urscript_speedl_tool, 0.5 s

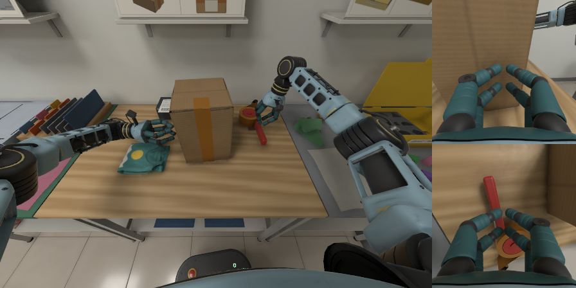R 204 413 501, -21 98 -3, -97 -21 9, 3, tips 19 -10 130, 19 10 130, -19 9 130, -19 -9 130. L -170 378 387, 100 0 -5, -5 0 -100, 5, tips 19 11 131, 19 -11 131, -19 -11 132, -19 11 131. Base. Head -9 49. Camera 513, 0 75 66, 100 0 0

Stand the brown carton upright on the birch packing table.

speedl(in_tool([0.030, 0.022, -0.022, -0.42, 0.19, 0.48]), a=5) # right
rq_move(246) # right
set_thumb([0.000, 0.001, 0.002]) # right
set_index([0.000, 0.000, 0.000]) # right
set_middle([0.000, 0.000, 0.000]) # right
set_ring([0.000, 0.000, 0.000]) # right
speedl(in_tool([0.000, -0.001, 0.003, -0.02, 0.00, 0.00]), a=5) # left
rq_move(243) # left
set_thumb([0.000, 0.000, 0.000]) # left
set_index([0.000, 0.000, 0.000]) # left
set_middle([0.000, 0.000, 0.000]) # left
set_ring([0.000, 0.000, 0.000]) # left
set_base([0.000, 0.000, 0.000])
set_head([0.00, 0.00])
